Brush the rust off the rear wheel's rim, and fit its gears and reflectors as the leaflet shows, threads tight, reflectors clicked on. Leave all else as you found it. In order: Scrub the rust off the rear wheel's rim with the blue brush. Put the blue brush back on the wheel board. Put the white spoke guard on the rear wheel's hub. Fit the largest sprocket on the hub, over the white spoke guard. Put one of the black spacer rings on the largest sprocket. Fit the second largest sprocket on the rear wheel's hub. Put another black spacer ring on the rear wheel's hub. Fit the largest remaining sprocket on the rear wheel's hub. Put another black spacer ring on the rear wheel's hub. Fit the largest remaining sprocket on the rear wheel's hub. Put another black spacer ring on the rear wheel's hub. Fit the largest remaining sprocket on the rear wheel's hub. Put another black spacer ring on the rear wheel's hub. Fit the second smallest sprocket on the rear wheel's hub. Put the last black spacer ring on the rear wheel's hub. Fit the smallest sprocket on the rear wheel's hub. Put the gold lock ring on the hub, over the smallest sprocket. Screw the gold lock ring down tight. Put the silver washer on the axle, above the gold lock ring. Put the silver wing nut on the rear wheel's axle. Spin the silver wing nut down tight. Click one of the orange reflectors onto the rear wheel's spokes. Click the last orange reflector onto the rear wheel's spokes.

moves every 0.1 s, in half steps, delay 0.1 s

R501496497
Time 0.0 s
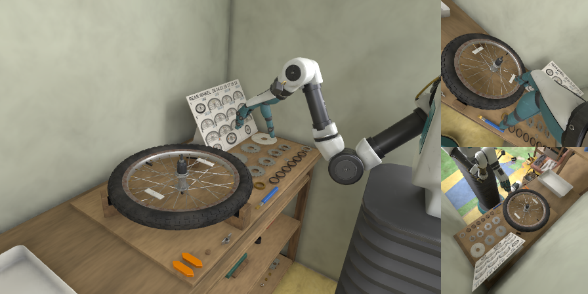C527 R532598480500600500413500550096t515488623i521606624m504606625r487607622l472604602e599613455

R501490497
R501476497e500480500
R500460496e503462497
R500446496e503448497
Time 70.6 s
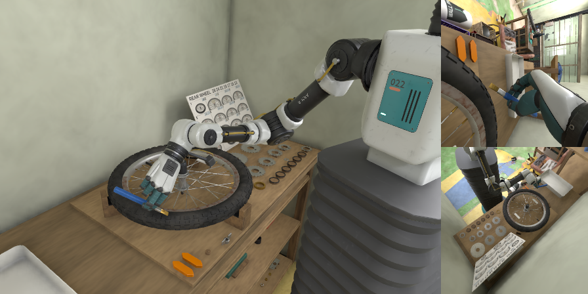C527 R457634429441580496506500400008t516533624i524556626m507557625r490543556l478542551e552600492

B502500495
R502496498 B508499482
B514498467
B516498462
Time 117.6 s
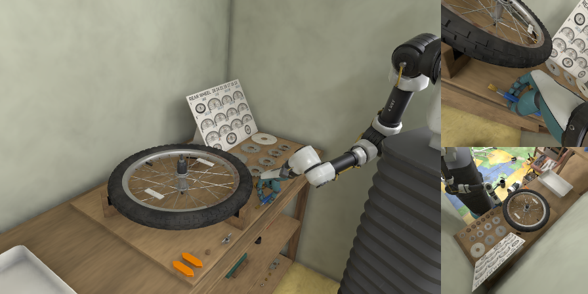C527 R550668487494600494424499565015t515532625i524561626m506563626r490541566l479539559e647614504

Rt500505500m500493500
Rt501507497i499496498m500497498
Rt502517493i498491496m499493496r500500498l500501498
Rt503524490i497488495m499490494r500500497l501500497
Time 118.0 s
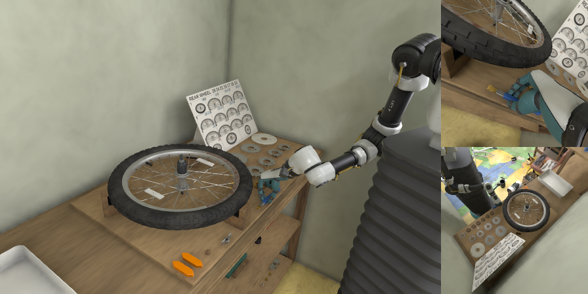C527 R550668487494600494424499565010t515534624i524558625m506559625r490541565l479539559e647614504

Rt503525490i498487495l501501497
Rt503526489i498486494m499488494r500500497l501501497
Rr500500497
R500496498i497486494l500500498
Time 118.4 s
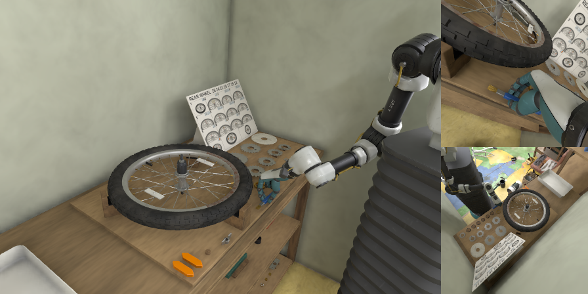C527 R550668487494600494424499565008t515535624i525558625m506559625r490541561l479540555e647614504

R500488498t504527488r500500497l500500498
R500480498
R500468496
R500456494502498498500t504526489r499501498l500501498
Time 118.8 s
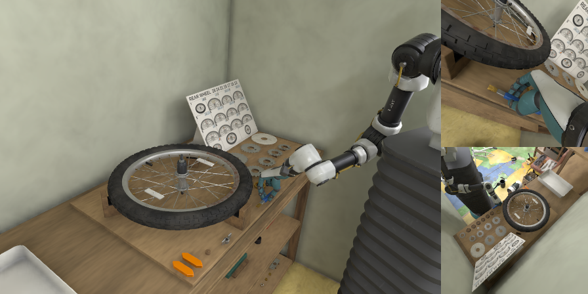C527 R550665487494600494424499565008t515536624i524558625m505559625r490541559l479540553e647613505

R497442488508494492500
R493430482517490489500
R485416479523486483500r500501499l500501499
R473408483527484481500
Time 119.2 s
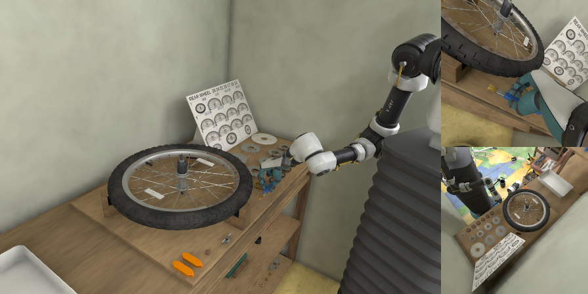C527 R549651485501600504419499559008t515535624i524558625m505559625r490542557l478541551e641615500

R453410487531484482500
R436422493535488484500
R422442494535492484500
R412462489535494482500
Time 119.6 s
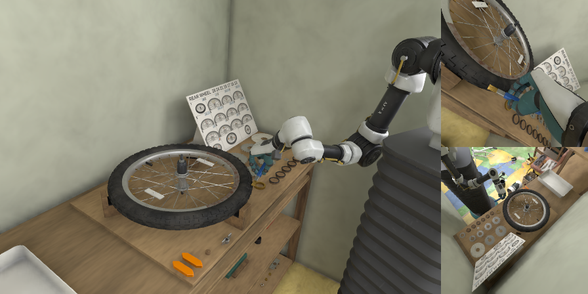C527 R537635484512595528414496551008t515535624i524558625m505559625r490542557l478542551e622616487

R415482478533492480500
R426496468527490479500
R453512472519492485500
R479518483511496491500
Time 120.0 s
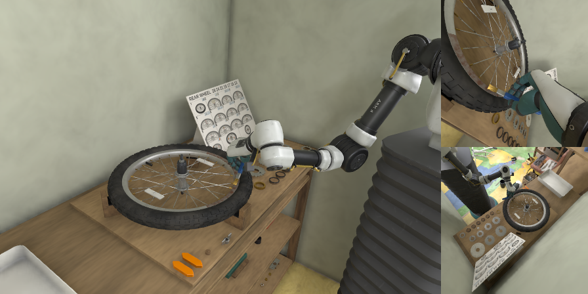C527 R522634480524585547411499546008t515535624i524558625m505559625r490542556l478542551e605612472

R496514494
hold
hold
R502496498
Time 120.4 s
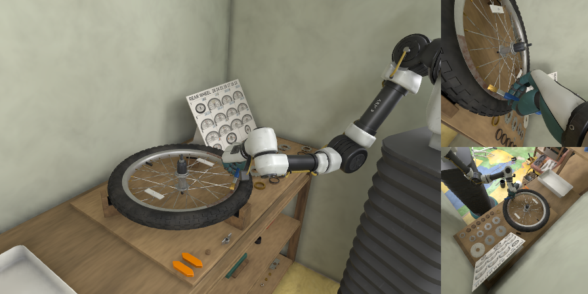C527 R521636479525584548411500545008t515535624i524558625m505559625r490542556l478542551e605611470

hold
hold
Rt505526489i497485494m500488494r500501499
hold
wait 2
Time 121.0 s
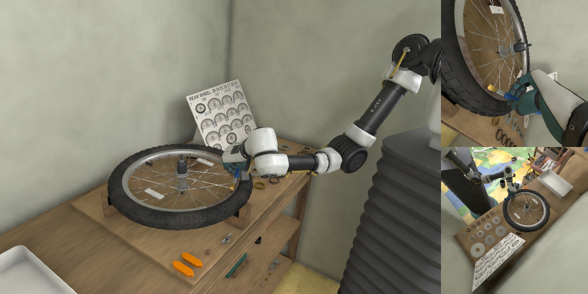C527 R521636479524584548411500545008t515535624i524558625m506559625r490543556l478542551e605611470

hold
R504496500
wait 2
R504498504500498500500
R507512520500490500500
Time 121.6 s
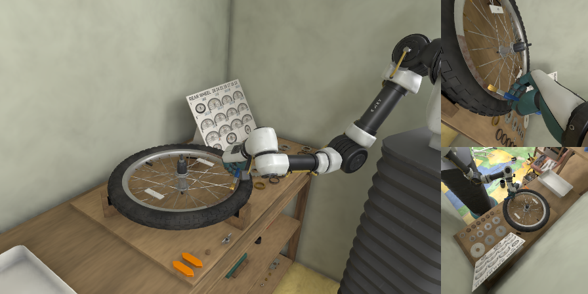C527 R521636479524584548411500545008t515535624i524558625m506559625r490543556l478542551e605611471

R512526539500478500500
R513520555500472500500
R513506567500468502500
R508498571500466502500
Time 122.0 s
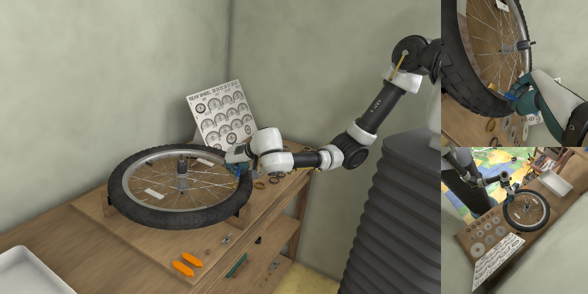C527 R523640490515584552404500527008t515535624i524558625m506559625r490543556l478542551e613614486

R504498570500464500500
R496496568500464500500
R490496570502466500500
R484498567502466500500
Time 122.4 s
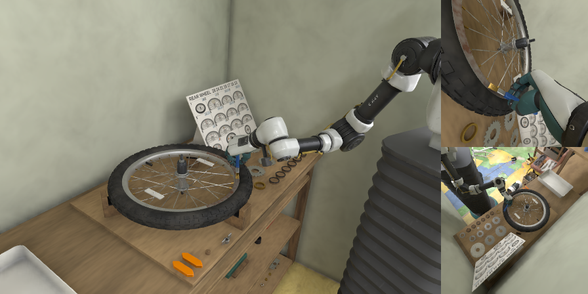C527 R522640505501584554400500502008t515535624i524558625m506559625r490543556l478542551e618607512

R480498567500466500500
R475498565500466500500
R471496563500466500500
R465498560500466500500
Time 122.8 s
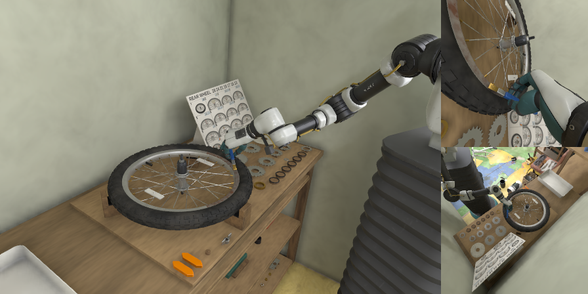C527 R516640519487584552403500476008t515535624i524558625m506559625r490543556l478542551e617589536

R461496558500466500500
R461482550500470502500i496484493
R466468538500476502500
R479474519500486500500
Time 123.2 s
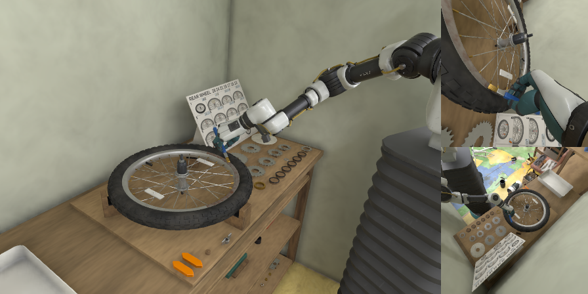C527 R508637530476584548410500456008t515535624i523558625m506559625r490543556l478542551e610568547

hold
hold
hold
hold
